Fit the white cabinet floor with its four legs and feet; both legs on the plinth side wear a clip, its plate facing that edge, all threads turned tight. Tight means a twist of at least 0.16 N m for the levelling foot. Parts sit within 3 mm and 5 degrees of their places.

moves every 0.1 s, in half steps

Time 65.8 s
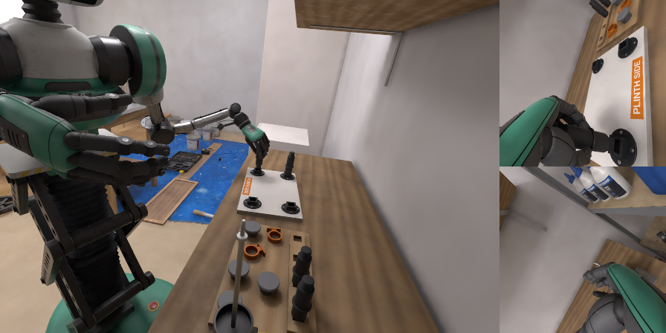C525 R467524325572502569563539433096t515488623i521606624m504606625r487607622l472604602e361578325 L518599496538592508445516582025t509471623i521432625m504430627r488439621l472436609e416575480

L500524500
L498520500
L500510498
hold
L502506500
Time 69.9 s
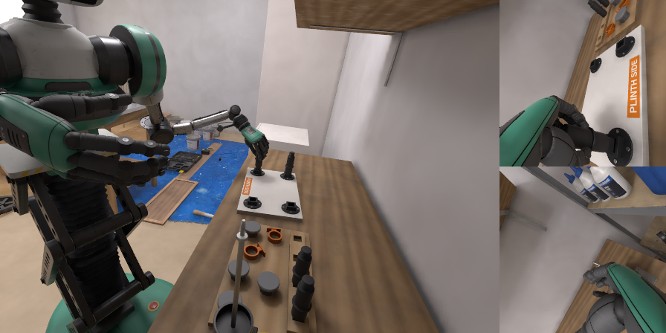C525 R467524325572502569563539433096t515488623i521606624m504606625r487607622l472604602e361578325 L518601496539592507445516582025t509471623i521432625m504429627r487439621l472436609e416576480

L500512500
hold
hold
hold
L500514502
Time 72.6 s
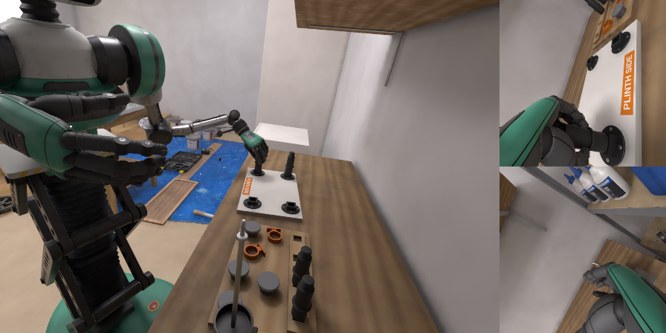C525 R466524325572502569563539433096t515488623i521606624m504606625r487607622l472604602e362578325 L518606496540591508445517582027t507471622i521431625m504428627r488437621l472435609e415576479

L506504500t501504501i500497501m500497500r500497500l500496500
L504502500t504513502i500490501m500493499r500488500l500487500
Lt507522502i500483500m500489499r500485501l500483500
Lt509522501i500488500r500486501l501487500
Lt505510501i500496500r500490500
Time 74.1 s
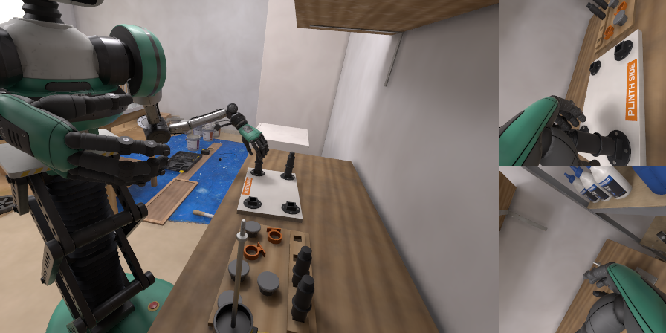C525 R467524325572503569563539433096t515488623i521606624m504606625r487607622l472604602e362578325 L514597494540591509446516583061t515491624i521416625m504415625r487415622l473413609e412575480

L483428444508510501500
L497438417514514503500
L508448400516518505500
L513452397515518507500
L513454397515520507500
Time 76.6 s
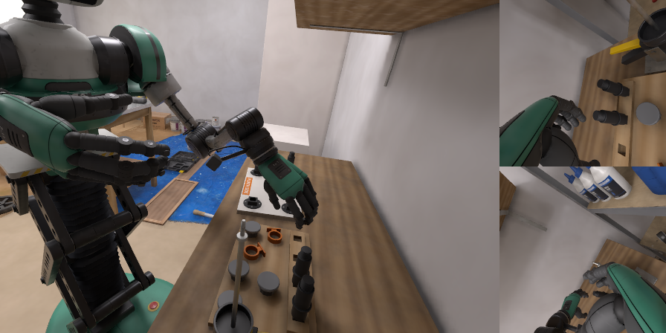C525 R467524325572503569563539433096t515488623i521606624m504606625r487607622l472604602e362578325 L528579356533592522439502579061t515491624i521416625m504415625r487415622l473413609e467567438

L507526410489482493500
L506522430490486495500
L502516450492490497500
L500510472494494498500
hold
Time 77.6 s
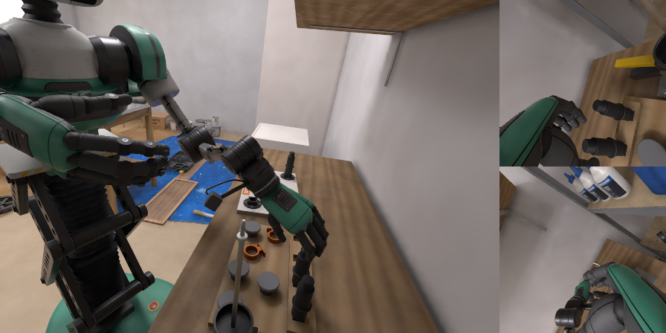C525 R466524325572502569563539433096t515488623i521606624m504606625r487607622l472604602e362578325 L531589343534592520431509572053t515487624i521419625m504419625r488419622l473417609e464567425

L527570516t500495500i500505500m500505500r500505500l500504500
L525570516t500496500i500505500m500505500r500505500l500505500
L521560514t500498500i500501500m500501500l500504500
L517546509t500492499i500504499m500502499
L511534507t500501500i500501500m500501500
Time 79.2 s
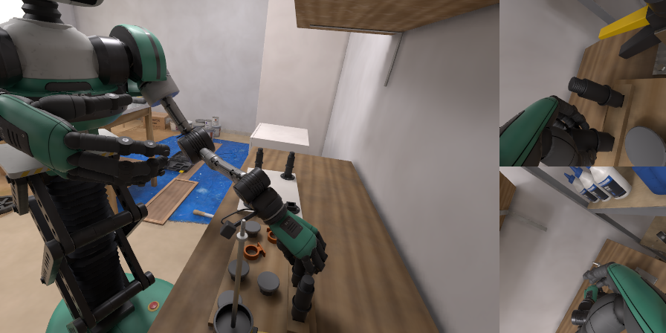C525 R467524325572502569563539433096t515488623i521606624m504606625r487607622l472604602e362578325 L538606347534592520431509572027t515476625i521434626m504434626r488434622l473432609e463569428

L500500500500502502500t501489497i500504498m500501498
Lt501483495i500507498m500503498
L500500500500500500500t501483495i500509498m500505498
L500496500i499510498l500501500
L500480500t501485496i499511497m501507498
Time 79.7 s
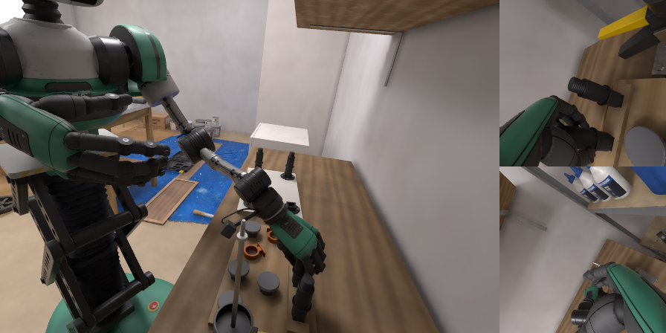C525 R467524325572502569563539433096t515488623i521606624m504606625r487607622l472604602e362578325 L538606347533592520432509573025t515472624i521433626m503433625r488439622l473437609e463569428

L500458502
L501430508
L503412516
L505404537502498502500
L507410559506496502500
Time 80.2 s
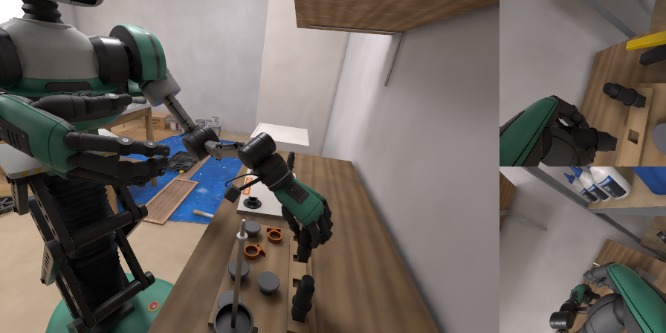C525 R467524325572502569563539433096t515488623i521606624m504606625r487607622l472604602e362578325 L539586353533592521431508572025t515473624i521433625m504433625r488439622l473437609e466566430

L511426581508496503500
L512444597508496505500
L513462607506494504500
L513474611506494502500
L513490613504496502500
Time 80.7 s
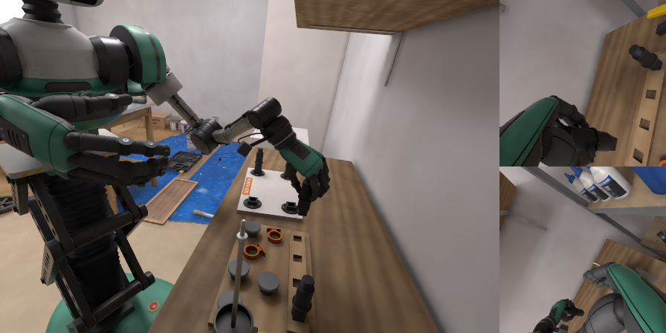C525 R467524325572502569563539433096t515488623i521606624m504606625r487607622l472604602e361578325 L542574379530592527428503570025t515473624i521433625m504433625r488439622l473437609e469565445

L515502614500496502500
L515514614498496502500
L513520611
L513528611496498500500
L513532607494498500500
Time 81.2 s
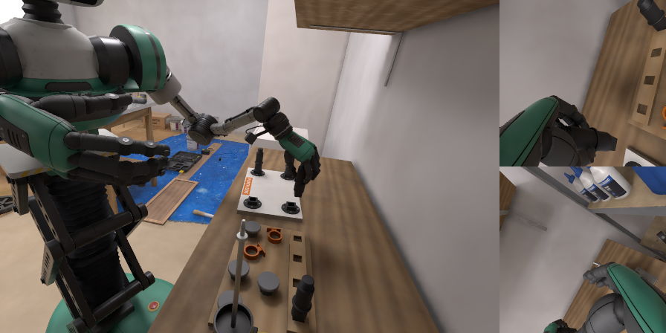C525 R467524325572502569563539433096t515488623i521606624m504606625r487607622l472604602e361578325 L545579409529593525427505568025t515473624i521433625m504433625r488439622l473437609e462567468

L512534601494498500500
L509530589494498500500
L506526567496498500500
L506518545498498500500
L502510522
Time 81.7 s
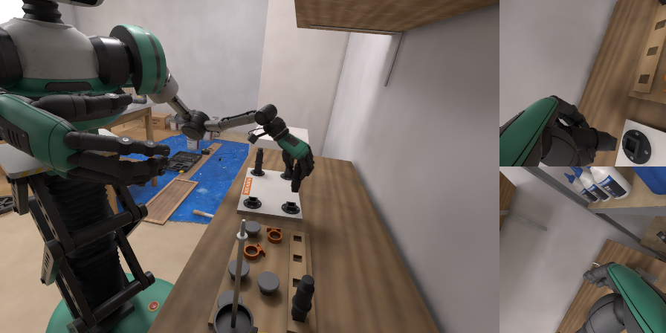C525 R467524325572503569563539433096t515488623i521606624m504606625r487607622l472604602e361578325 L547586427529593521426508566025t515473624i521433625m504433625r488439622l473437609e452567480

hold
hold
L500498498
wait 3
L500500498
L500500498498500500500
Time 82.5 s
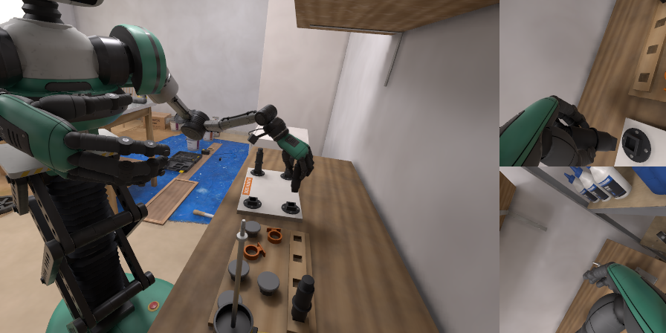C525 R467524325572502569563539433096t515488623i521606624m504606625r487607622l472604602e362578325 L547586427529593521426508566025t515473624i521433625m504433625r488439622l473437609e451567481

hold
hold
L500516500500502498500
L498534500500504498500
L496546500500506500500
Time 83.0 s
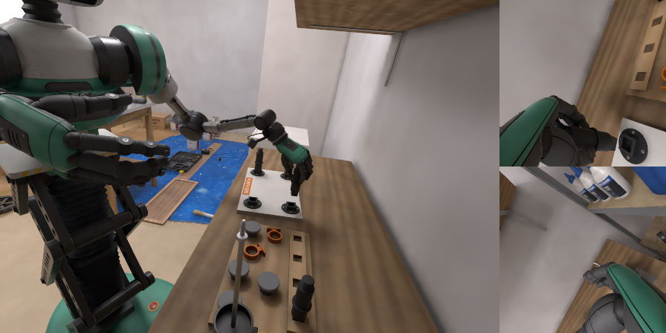C525 R467524325572502569563539433096t515488623i521606624m504606625r487607622l472604602e362578325 L547591427530593520427509568025t515473624i521433625m504433625r488439622l473437609e450567481

L496550500500506500500
L498542500
L500532500
L500524500
L500520500
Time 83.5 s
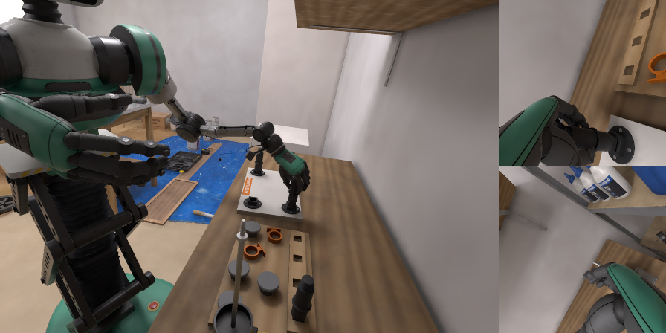C525 R467524325572502569563539433096t515488623i521606624m504606625r487607622l472604602e362578325 L547600427530593519428509569025t515473624i521433625m504433625r488439622l473437609e447569480

L500510500
L498506500
hold
hold
L500506500
L500516500
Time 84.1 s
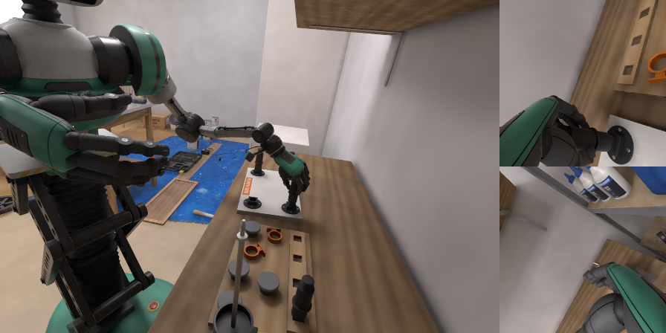C525 R466524325572502569563539433096t515488623i521606624m504606625r487607622l472604602e362578325 L547601427531593519428509569025t515473624i521433625m504433625r488439622l473437609e446569480

L500528500
L500536500
L498542502
L500542504
L500544504
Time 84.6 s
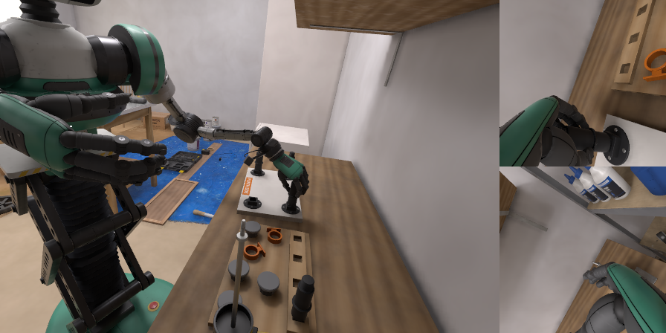C525 R466524325572502569563538433096t515488623i521606624m504606625r487607622l472604602e361578325 L547604427532593519428510569025t512473623i521434625m504433625r488439622l473437609e446570480

L502540504
L502536504
L502538504
L502540504502500504500
L501542506
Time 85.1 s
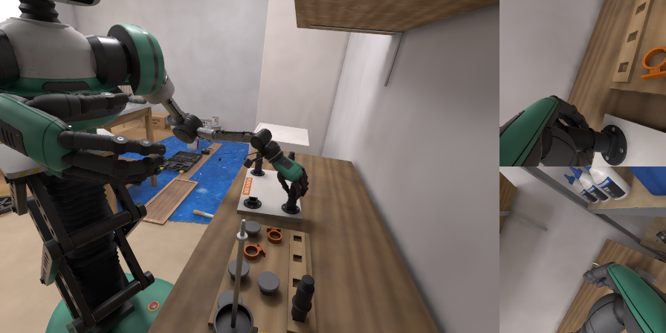C525 R465524325572502569563538433096t515488623i521606624m504606625r487607622l472604602e361578325 L547605427532593519428511569025t512473623i520434625m504433625r488439622l473437609e445571479

L501544506
hold
L503546506
hold
hold
L503546506
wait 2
L506520504500500504500t503492499i500504499m500503499
L503530506501500506500t501500500i500501500m500501500
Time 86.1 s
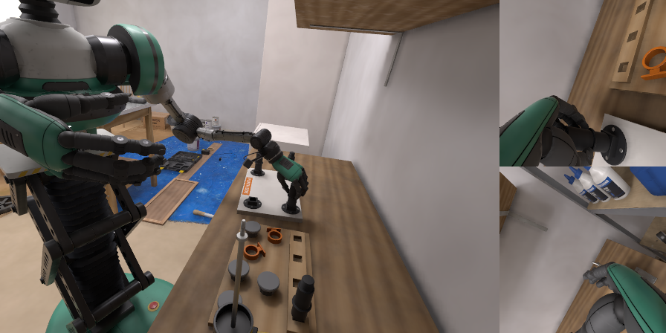C525 R466524325572502569563539433096t515488623i521606624m504606625r487607622l472604602e361578325 L547605427532593519428511569025t511473623i520434625m504432625r488439622l473437609e445571479

L503528506t500501500i500499500m500499500r500499500l500499500
L501522506t500501500i500498500m500498500r500498500l500498500
L503514506t500502500i500497500m500497500r500497500l500497500
L504508504t501504501i500497501m500497500r500496500l500496500
L504508504t502511501i500489501m500491500r500488500l500488500
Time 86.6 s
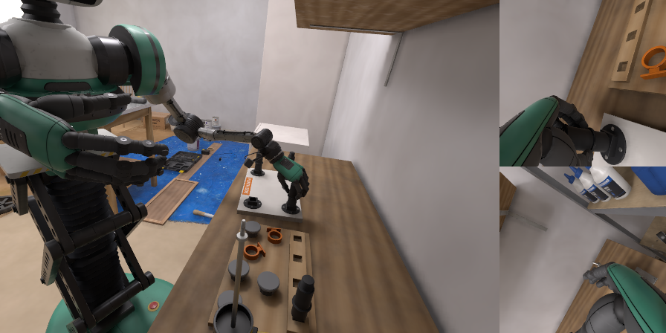C525 R466524325572502569563539433096t515488623i521606624m504606625r487607622l472604602e362578325 L547606427531593520428509569032t511477623i520431625m504429626r488434622l473433609e445570480

Lt504519501i501481501m500487500r500486500l499480500
Lt505518501i501481500m500489500r500483500l500483500
Lt502507501i501492500
Lt501499500i500501500
hold
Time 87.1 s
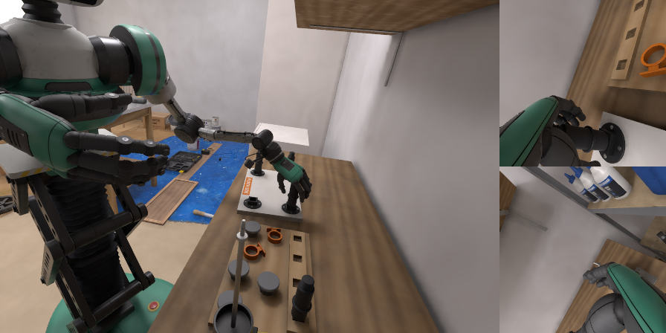C525 R466524325572502569563539433096t515488623i521606624m504606625r487607622l472604602e362578325 L547607427530593520428509569062t515492624i521414625m504416626r488415622l472413609e445570480

L496490498t500498500
L490474495
L483454487498502498500
L474436476498504496500
L470434455496510496500
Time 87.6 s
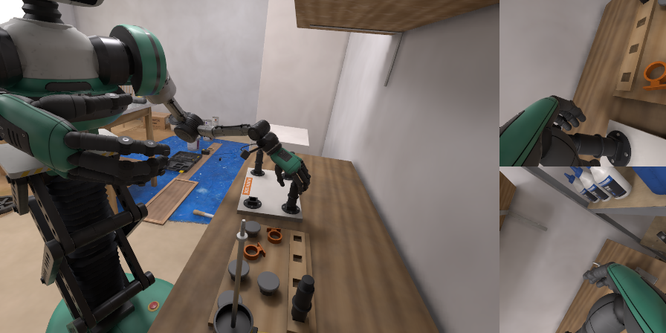C525 R467524325572502569563539433096t515488623i521606624m504606625r487607622l472604602e362578325 L543596423533593518430511571060t515491624i521415625m504416626r488415622l472413609e445570481

L472450427494518498500
L476468408494524498500
L478482400494528498500
L479488396494532498500
L479490396494532498500
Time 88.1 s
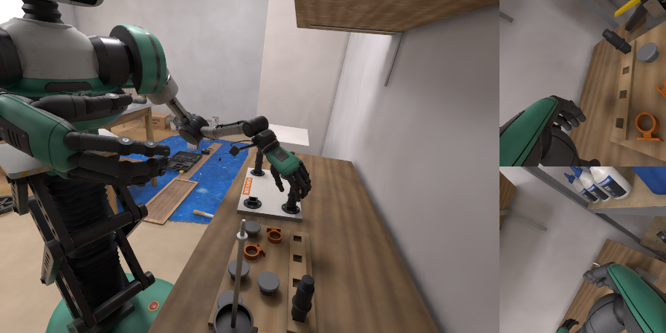C525 R467524325572503569563539433096t515488623i521606624m504606625r487607622l472604602e362578325 L537589398538592505449516585060t515491624i521415625m504416626r488415622l472413609e451570476

L479490396496530498500
L479490394498530498500
L479490394500530498500e533502441
L479490394500530498500e532502434
L481490394502530498500
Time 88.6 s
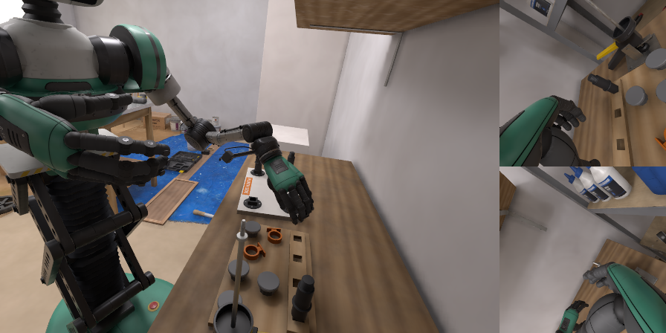C525 R467524325572503569563539433096t515488623i521606624m504606625r487607622l472604602e362578325 L531586369540592494474517595060t515491624i521415625m504416626r488415622l472413609e460570462

L481490396504528498500
L479488396504528500500
L479490394504528500500
L480490398504528498500
L482490408504524498500
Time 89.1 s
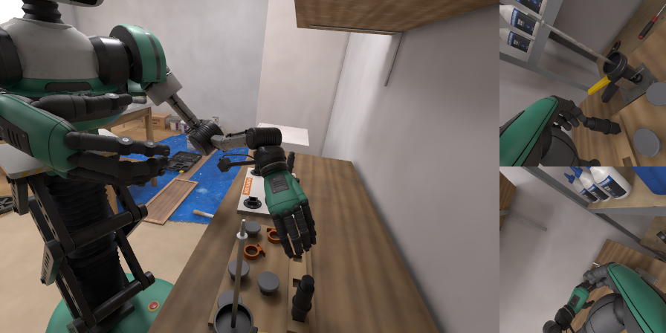C525 R467524325572502569563539433096t515488623i521606624m504606625r487607622l472604602e362578325 L526584341538592489500512599060t515491624i521415625m504416626r488415622l472413609e469566441

L486492425504520500500
L490494447504514500500
L495496469502508500500
L495498488500504500500
hold
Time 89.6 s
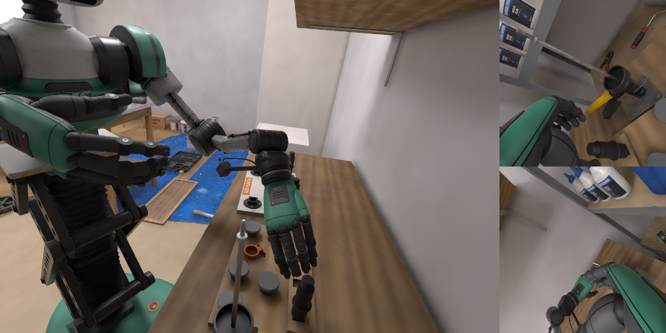C525 R467524325572502569563539433096t515488623i521606624m504606625r487607622l472604602e362578325 L524583331537592488509509599060t515491624i521415625m504416626r488415622l472413609e472562430

hold
hold
hold
L508512499t500497500i500503500m500503500r500503500l500502500
L514526497t500495500i500505500m500505500r500505500l500504500
L521544494i500505500m500505500r500505500l500504500
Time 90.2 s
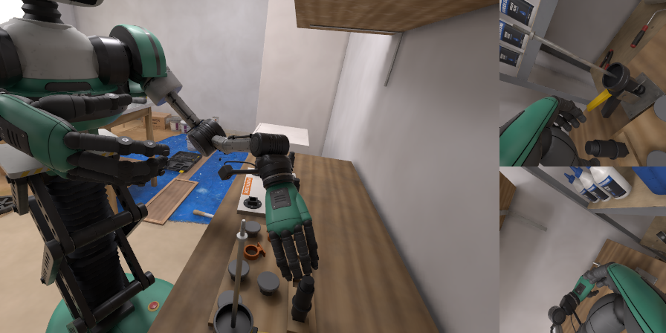C525 R466524325572502569563539433096t515488623i521606624m504606625r487607622l472604602e362578325 L525586331537592488509509599055t515488624i521418625m504419626r488418622l473416609e471562430

L525554492t500496500i500505500m500505500r500505500l500504500
L527560492t500496500i500505500m500504500r500504500l500504500
L527560492t500496500r500503500l500504500
L523554494
L518544496t500492499i500504499m500503499
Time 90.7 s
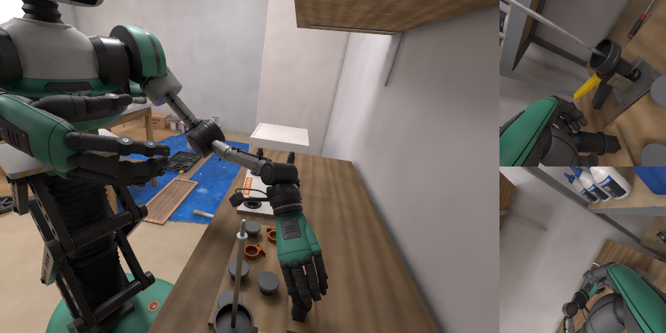C525 R467524325572503569563539433096t515488623i521606624m504606625r487607622l472604602e362578325 L532601329537592488509509599043t515483624i521424625m504424626r488424622l473422609e471561426

L514532497t500499500i500501500m500501500
L510524497i500499500
L504514498m500499500
hold
hold
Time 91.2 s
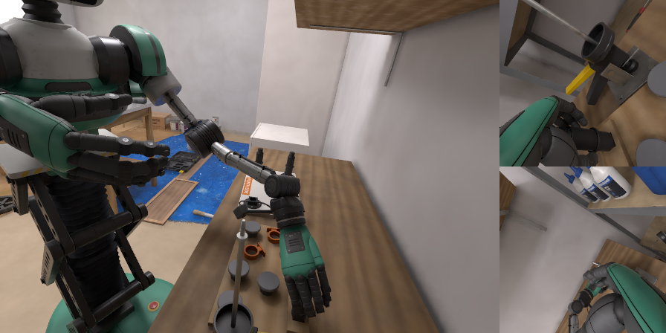C525 R467524325572502569563539433096t515488623i521606624m504606625r487607622l472604602e362578325 L534606328537592488509509599041t515481624i521424625m504425625r488424622l473422609e470561423

hold
L500500500t500495500i500504500m500505500r500505500l500504500
hold
Lt500495500i500504500m500505500r500505500l500504500
Lt500496500i500504500m500505500r500505500l500504500
Lt500496500i500504500m500505500r500505500l500504500
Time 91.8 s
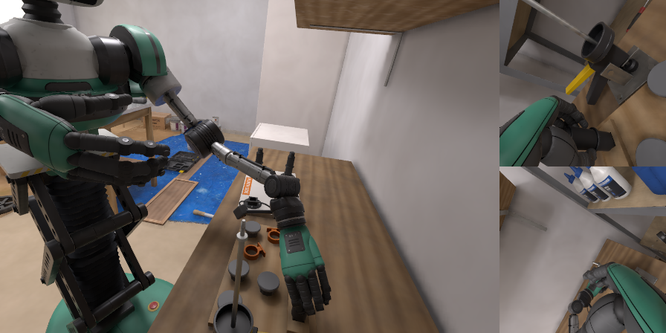C525 R467524325572502569563539433096t515488623i521606624m504606625r487607622l472604602e362578325 L535606328537592488509509599030t515476624i521429625m504431625r488430622l473427609e470561423

Lt500496500i500504500m500505500r500505500l500504500
Lt500501500i500504500m501500500r500505500l500505500
Lt500496499i500501500m500501499r500504500l500506500
Lt500489497i500503499m500503499
Lt501483496i500505499m500505499
